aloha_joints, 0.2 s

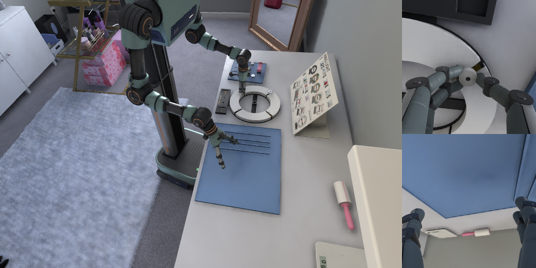R joints -13 10 101 9 -54 -88, 471 -290 137, 55 0 -83, 0 100 0, 126, tips 0 -75 146, 12 74 147, -12 74 147. L joints -15 5 93 4 -78 -69, 323 266 44, 0 0 -100, -35 94 0, 16, tips 0 17 145, 12 -17 146, -12 -15 146. Torso joints 880. Base. Camera 736 -923 1121, -35 54 -77, 89 46 -8
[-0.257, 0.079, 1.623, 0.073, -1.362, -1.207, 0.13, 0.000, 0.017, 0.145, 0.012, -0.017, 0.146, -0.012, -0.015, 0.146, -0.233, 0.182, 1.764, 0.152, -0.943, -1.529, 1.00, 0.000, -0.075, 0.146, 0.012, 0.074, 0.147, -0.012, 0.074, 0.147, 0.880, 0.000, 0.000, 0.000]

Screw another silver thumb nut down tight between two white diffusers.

[-0.256, 0.078, 1.624, 0.077, -1.368, -1.715, 0.01, 0.000, 0.005, 0.140, 0.012, -0.007, 0.143, -0.012, -0.008, 0.144, -0.235, 0.183, 1.765, 0.154, -0.942, -1.528, 1.00, 0.000, -0.075, 0.146, 0.012, 0.074, 0.147, -0.012, 0.074, 0.147, 0.880, 0.000, 0.000, 0.000]
